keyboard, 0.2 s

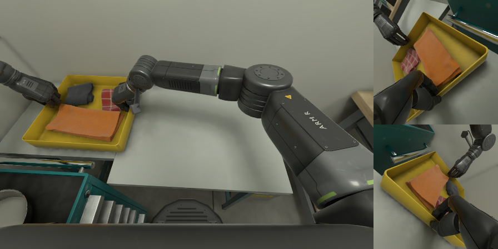R -216 477 396, 1 98 21, -100 0 5, 0, tips 16 39 124, 23 51 126, 4 52 124, -12 51 121, -28 50 109. L -538 476 414, -29 93 22, -95 -31 6, 0, tips 15 -40 124, 18 -53 125, 4 -53 124, -13 -51 121, -28 -51 109. Base. Head 0 55. Camera 536, 0 83 56, 100 0 0

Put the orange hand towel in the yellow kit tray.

R> d18 f2 s1 L> d17 f2 s2
